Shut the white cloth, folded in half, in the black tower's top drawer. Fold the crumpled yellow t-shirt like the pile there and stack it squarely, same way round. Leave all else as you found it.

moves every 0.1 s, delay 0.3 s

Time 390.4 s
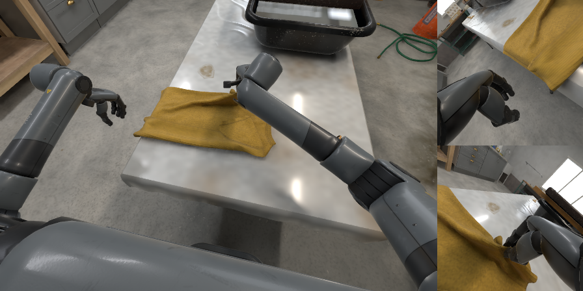C557 R521621386499599517492483598000t515537624i524552625m506552626r487548621e581591284 L409634367493598484458482411032t517477623i526429624m506429625r485430621e395596267 E512557

R499497489503504500500e504504494
R499498491502503500500
R499499495
hold
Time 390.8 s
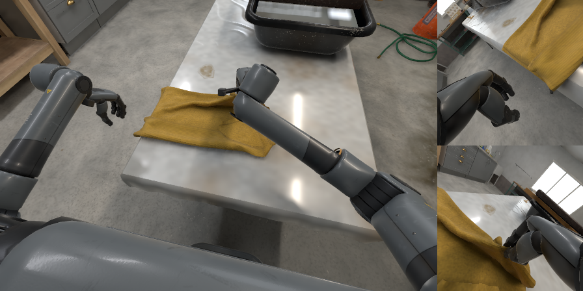C557 R520619380500597524499476597000t515537624i524552625m506552626r487548621e582595280 L409634367493598484458482411032t517477623i526429624m506429625r485430621e395596267 E512557

hold
hold
hold
hold
hold
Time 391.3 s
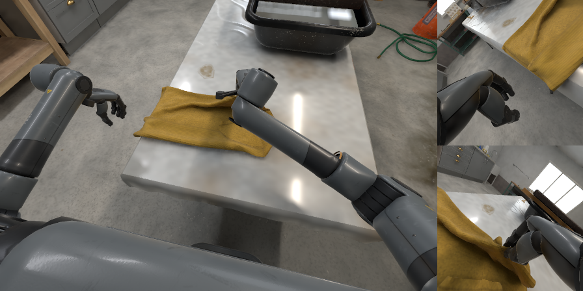C557 R520619379500597525500475597000t515537624i524552625m506552626r487548621e583595280 L409634367493598484458482411032t517477623i526429624m506429625r485430621e395596267 E512557

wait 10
L501498501499498499500t500502500i500498500m500498500r500497500
L501495504498496497500t500507500i501493500m500493500r499492500
L501493507498494496500
L500492509497492495500
L501491510496490494500
L502490512495489493500
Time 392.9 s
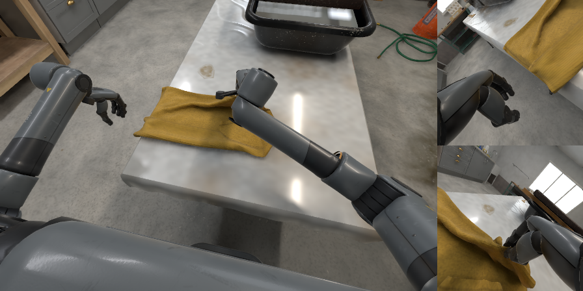C557 R520619379500597525500475597000t515537624i524552625m506552626r487548621e583595280 L409633368496598482461482410039t517481623i526425624m506425625r485425621e395595269 E512557

L502491512495489493500
L501492512495489493500
L502492512495489493500
L502493512496489493500
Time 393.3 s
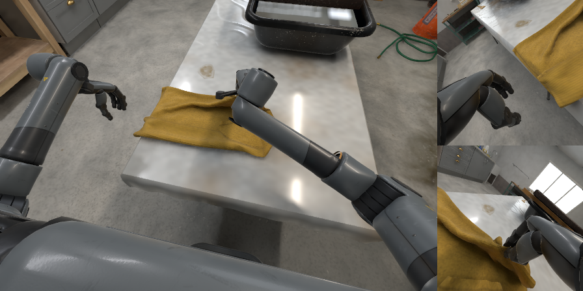C557 R520619379500597525500475597000t515537624i524552625m506552626r487548621e583595280 L410629373509597476474479406046t517484623i526422624m506422625r485422621e397595275 E512557

L503494512496489493500
L503494512495489493500
L503495512495489493500
L503497512495489494500
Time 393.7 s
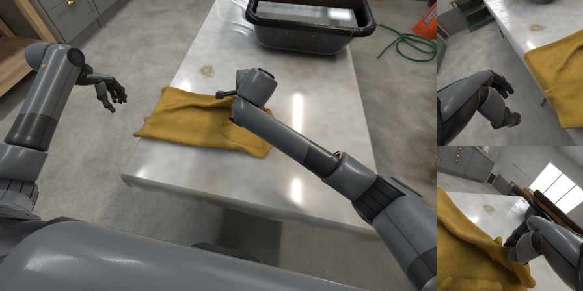C557 R520619379500597525500475597000t515537624i524552625m506552626r487548621e583595280 L411626378524593472487474404046t517484623i526422624m506422625r485422621e400594282 E512557

L503498512495488494500
L503498512496488493500
L503498512496489493500
L503499512496489493500
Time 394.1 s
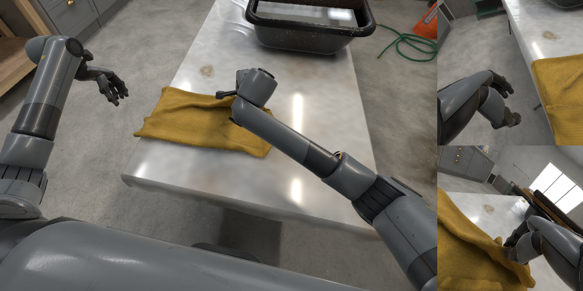C557 R520619379500597525500475597000t515537624i524552625m506552626r487548621e583595280 L413624383538587470500467405046t517484623i526422624m506422625r485422621e403592288 E512557

L504500512495489493500
L505502513495489493500
L506504514496489493500
L507505515496488493500
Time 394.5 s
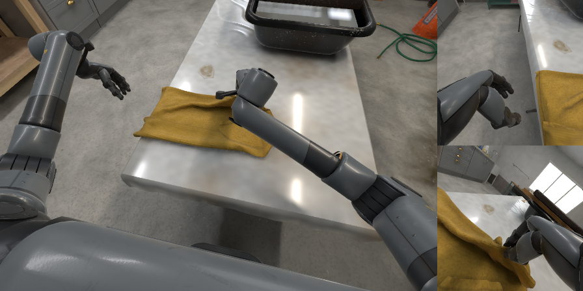C557 R520619379500597525500475597000t515537624i524552625m506552626r487548621e583595280 L415623388553580472513460409046t517484623i526422624m506422625r485422621e406592293 E512557

L509506515495488494500
L510507515495489494500
L511509515496489493500
L511509515496489493500
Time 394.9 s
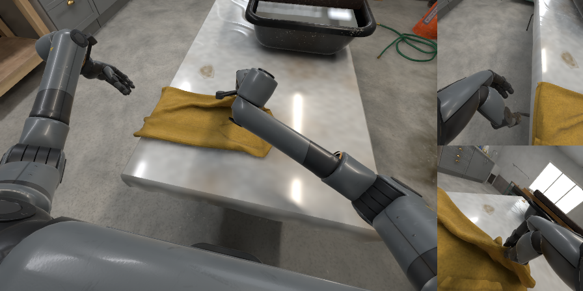C557 R520619379500597525500475597000t515537624i524552625m506552626r487548621e583595280 L418624395566572477523452415046t517484623i526422624m506422625r485422621e411591298 E512557

L511509515495488493500
L512510514495488493500
L513510512496489493500
L513509511496489493500
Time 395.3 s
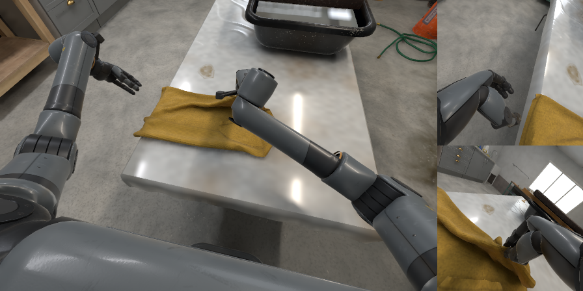C557 R520619379500597525500475597000t515537624i524552625m506552626r487548621e583595280 L423628402576562484531443424046t517484623i526422624m506422625r485422621e416589303 E512557

L512509509495488494500
L513508508495488493500
L513507505495489493500
L513506502496489494500
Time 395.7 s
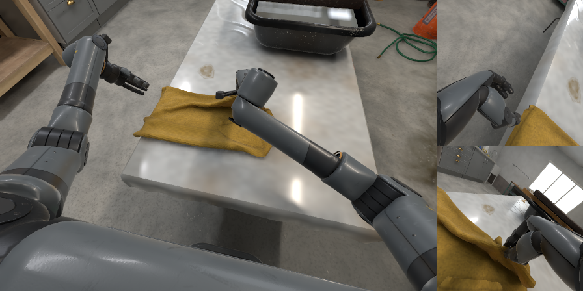C557 R520619379500597525500475597000t515537624i524552625m506552626r487548621e583595280 L429632407585553494536434434046t517484623i526422624m506422625r485422621e421589306 E512557

L512505499497492495500
L513503497498495496500
L514502497
L516502497
